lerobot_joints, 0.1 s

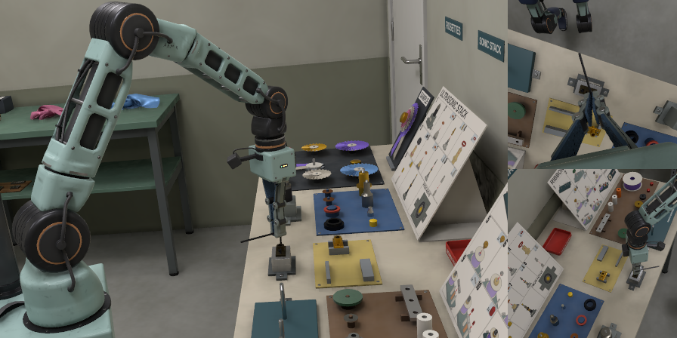R joints -16 26 8 102 -4 53 12, 475 183 87, -1 0 -100, -24 97 0, 3. Torso joints 273. Base. Camera 131 -1048 646, 23 92 -31, 96 -27 -10
{"j1.pos": -16.3, "j2.pos": 25.6, "j3.pos": 7.8, "j4.pos": 102.3, "j5.pos": -4.4, "j6.pos": 52.8, "j7.pos": 12.2, "grip.pos": 2, "t1.pos": 272.7, "forward.pos": 0.0, "left.pos": 0.0, "turn_left.pos": 0.0}

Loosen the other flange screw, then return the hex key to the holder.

{"j1.pos": -21.4, "j2.pos": 25.5, "j3.pos": 1.5, "j4.pos": 102.1, "j5.pos": -0.7, "j6.pos": 52.8, "j7.pos": 39.0, "grip.pos": 0, "t1.pos": 272.7, "forward.pos": 0.0, "left.pos": 0.0, "turn_left.pos": 0.0}
